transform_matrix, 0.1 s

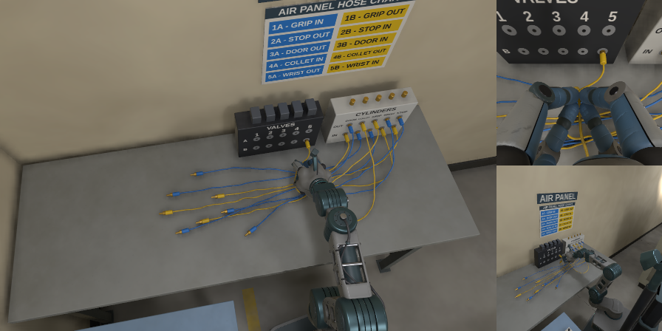R 633 -30 127, 73 -12 -68, -59 -62 -52, 8, tips 0 -13 158, 13 0 157, 0 13 158, -13 0 158. Base. Camera 176 332 1226, 43 -16 -89, -33 -94 1
matrix: 0.359 -0.587 0.725 0.633 -0.772 -0.623 -0.122 -0.030 0.524 -0.516 -0.677 0.127; gripper: 0.008; thumb: 0.000 -0.013 0.158; index: 0.013 0.000 0.157; middle: 0.000 0.013 0.158; ring: -0.013 0.000 0.158
base: 0.000 0.000 0.000

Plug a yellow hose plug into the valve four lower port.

matrix: 0.445 -0.513 0.734 0.612 -0.727 -0.686 -0.039 -0.016 0.524 -0.516 -0.678 0.149; gripper: 0.004; middle: 0.000 0.010 0.156; ring: -0.010 0.000 0.156
